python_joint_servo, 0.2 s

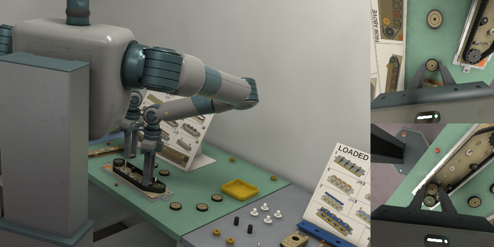R joints 72 27 -114 116 -111 70 -2, 402 -101 841, -14 -1 -99, 99 10 -14, 43. L joints 71 16 -104 71 -103 67 -39, 653 79 816, 0 0 -100, -99 16 0, 42. Torso joints 846. Base. Camera -1062 -639 1658, 90 25 -35, 30 -95 8
right.servo_j([1.262, 0.478, -1.981, 2.016, -1.940, 1.219, -0.032])
right.gripper.move(0.043)
left.servo_j([1.239, 0.278, -1.807, 1.237, -1.792, 1.166, -0.685])
left.gripper.move(0.042)
torso.move(0.846)
base.move(0.000, 0.000, 0.000)

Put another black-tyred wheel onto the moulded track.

right.servo_j([1.261, 0.478, -1.982, 2.015, -1.942, 1.219, -0.032])
right.gripper.move(0.033)
left.servo_j([1.238, 0.276, -1.807, 1.232, -1.789, 1.167, -0.689])
left.gripper.move(0.032)
base.move(0.000, 0.000, 0.001)
